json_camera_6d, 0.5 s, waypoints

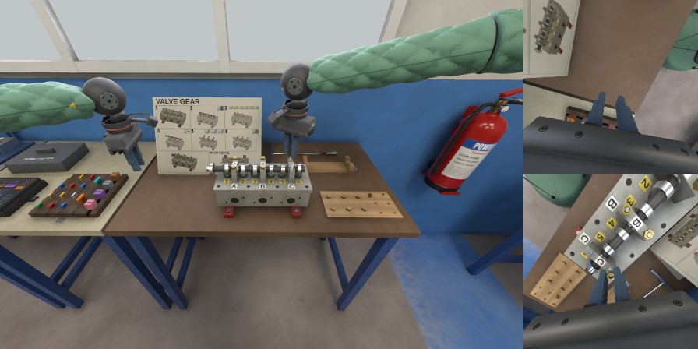R 92 -72 643, 0 77 64, -82 -36 43, 12. L -387 -31 635, 0 77 63, 9 63 -77, 21. Base. Head 0 39. Camera 532, 0 -77 -64
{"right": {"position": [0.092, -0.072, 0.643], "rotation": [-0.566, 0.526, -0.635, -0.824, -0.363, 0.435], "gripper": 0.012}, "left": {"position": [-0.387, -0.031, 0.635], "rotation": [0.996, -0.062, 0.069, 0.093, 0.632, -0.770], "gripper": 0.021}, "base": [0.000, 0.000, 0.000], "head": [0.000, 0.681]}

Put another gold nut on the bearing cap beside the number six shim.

{"right": {"position": [0.093, -0.060, 0.653], "rotation": [-0.580, 0.518, -0.628, -0.814, -0.370, 0.447], "gripper": 0.000}, "left": {"position": [-0.387, -0.032, 0.635], "rotation": [0.996, -0.055, 0.067, 0.087, 0.633, -0.769], "gripper": 0.021}, "base": [0.000, 0.000, 0.000], "head": [0.000, 0.682]}
